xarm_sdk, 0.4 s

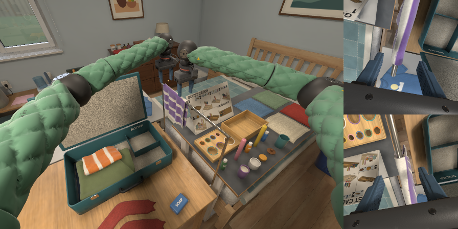R 850 -151 1224, 0 0 -100, -45 89 0, 59. L 1010 -60 1224, -1 0 -100, -47 88 1, 58. Base. Head -5 38. Camera 178 -25 1634, 77 -6 -64, -9 -100 -1
right.set_servo_cartesian([850.2, -151.2, 1224.3, -179.9, -0.1, -152.9])
right.set_gripper_position(459)
left.set_servo_cartesian([1010.5, -60.3, 1224.2, 179.7, -0.2, -151.8])
left.set_gripper_position(450)
base.move(0.0, 0.0, 0.0)
head.move(-5.0, 38.0)

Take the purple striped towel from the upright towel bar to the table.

right.set_servo_cartesian([849.2, -151.4, 1224.3, -179.9, -0.1, -152.9])
right.set_gripper_position(436)
left.set_servo_cartesian([1007.5, -61.7, 1224.7, 179.6, 0.0, -152.5])
base.move(-0.2, 0.1, 0.0)
